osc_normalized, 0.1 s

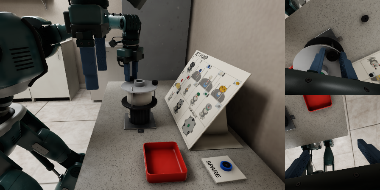R 390 -264 304, 0 1 -100, 0 -100 -1, 110. L 458 87 182, 0 0 -100, 68 73 0, 33. Base. Camera 458 -615 404, 6 92 -40, 100 -7 0

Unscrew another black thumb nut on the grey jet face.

[0.000, 0.000, 0.000, 0.000, 0.000, 0.000, -1.00, 0.000, 0.000, 0.000, 0.000, 0.000, 0.000, 0.40, 0.000, 0.000, 0.000]
